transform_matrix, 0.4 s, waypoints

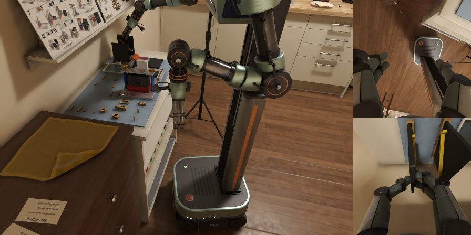R 508 -662 158, 51 -15 -85, 27 96 0, 1, tips 0 -9 145, 12 9 146, -12 9 146. L 253 251 222, 0 0 -100, 0 -100 0, 100, tips 0 60 146, 12 -58 147, -12 -58 147. Base. Camera 330 958 789, -8 -77 -63, -100 9 2
right matrix: -0.816 0.274 0.510 0.508 0.230 0.962 -0.149 -0.662 -0.531 -0.004 -0.847 0.158; gripper: 0.001; thumb: 0.000 -0.009 0.145; index: 0.012 0.009 0.146; middle: -0.012 0.009 0.146
left matrix: 1.000 0.000 -0.002 0.253 0.000 -1.000 0.002 0.251 -0.002 -0.002 -1.000 0.222; gripper: 0.100; thumb: 0.000 0.060 0.146; index: 0.012 -0.058 0.147; middle: -0.012 -0.058 0.147
base: 0.000 0.000 0.000

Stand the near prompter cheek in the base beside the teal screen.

right matrix: -0.668 0.652 0.358 0.453 0.593 0.758 -0.273 -0.569 -0.450 0.030 -0.893 0.192; gripper: 0.000; thumb: 0.000 0.022 0.124; index: 0.012 -0.016 0.132; middle: -0.012 -0.016 0.132
left matrix: 1.000 0.000 -0.002 0.252 0.000 -1.000 0.001 0.251 -0.002 -0.001 -1.000 0.222; thumb: 0.000 0.059 0.145
